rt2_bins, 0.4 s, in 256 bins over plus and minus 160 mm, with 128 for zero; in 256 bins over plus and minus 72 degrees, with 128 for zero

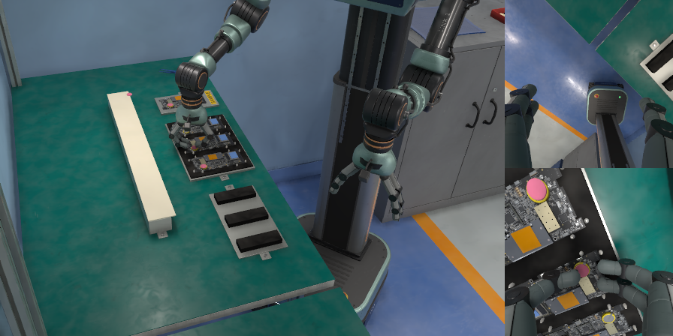R 344 -370 16, 2 -2 -100, 47 -88 3, 19, tips 0 -18 129, 12 18 131, -12 17 130. L 514 215 202, 0 0 -100, 0 -100 0, 126, tips 0 75 145, 12 -74 147, -12 -74 147. Base. Camera 1459 432 1004, -70 -37 -61, -49 87 4

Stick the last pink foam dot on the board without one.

0 132 122 126 126 127 128 216 128 128 128 128 128 128 128 128 128 128 128 128 128 128 128 0 128 128 128 128 128 128 128 128 128 128 128 128
